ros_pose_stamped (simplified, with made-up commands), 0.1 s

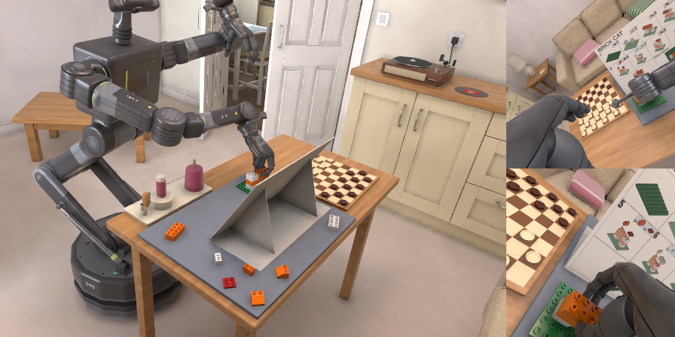R 583 80 77, 0 0 -100, 96 -29 0, 29, tips 15 23 125, 23 67 125, 6 67 125, -10 43 56, -22 42 51. L 380 245 427, 0 0 -100, -98 17 0, 96, tips 15 12 123, 21 -106 124, 4 -106 125, -13 -107 122, -28 -104 102. Base. Camera 1028 -1103 785, -33 81 -49, 91 42 8
right_pose: {position: {x: 0.5832, y: 0.0801, z: 0.0766}, orientation: {x: 0.802, y: 0.597, z: -0.001, w: 0.000}}
right_gripper: {position: 0.0293}
right_thumb: {thumb_x: 0.0146, thumb_y: 0.0225, thumb_z: 0.1247}
right_index: {index_x: 0.0229, index_y: 0.0671, index_z: 0.1253}
right_middle: {middle_x: 0.0059, middle_y: 0.0666, middle_z: 0.1252}
right_ring: {ring_x: -0.0100, ring_y: 0.0433, ring_z: 0.0562}
right_little: {little_x: -0.0222, little_y: 0.0417, little_z: 0.0506}
left_pose: {position: {x: 0.3796, y: 0.2454, z: 0.4267}, orientation: {x: -0.643, y: 0.766, z: -0.002, w: 0.001}}
left_gripper: {position: 0.0960}
left_thumb: {thumb_x: 0.0151, thumb_y: 0.0120, thumb_z: 0.1231}
left_index: {index_x: 0.0211, index_y: -0.1057, index_z: 0.1242}
left_middle: {middle_x: 0.0040, middle_y: -0.1062, middle_z: 0.1253}
left_ring: {ring_x: -0.0125, ring_y: -0.1069, ring_z: 0.1215}
left_little: {little_x: -0.0281, little_y: -0.1044, little_z: 0.1022}
base: {forward: 0.0000, left: 0.0000, turn_left: 0.000}

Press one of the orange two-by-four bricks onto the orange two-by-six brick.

right_pose: {position: {x: 0.5821, y: 0.0799, z: 0.0781}, orientation: {x: 0.802, y: 0.597, z: -0.001, w: -0.001}}
right_gripper: {position: 0.0334}
right_thumb: {thumb_x: 0.0147, thumb_y: 0.0205, thumb_z: 0.1247}
right_index: {index_x: 0.0228, index_y: 0.0706, index_z: 0.1253}
right_middle: {middle_x: 0.0060, middle_y: 0.0701, middle_z: 0.1251}
right_ring: {ring_x: -0.0100, ring_y: 0.0434, ring_z: 0.0561}
right_little: {little_x: -0.0219, little_y: 0.0417, little_z: 0.0505}
left_pose: {position: {x: 0.3793, y: 0.2457, z: 0.4268}, orientation: {x: -0.643, y: 0.766, z: -0.001, w: 0.002}}
base: {forward: 0.0000, left: -0.0002, turn_left: 0.000}
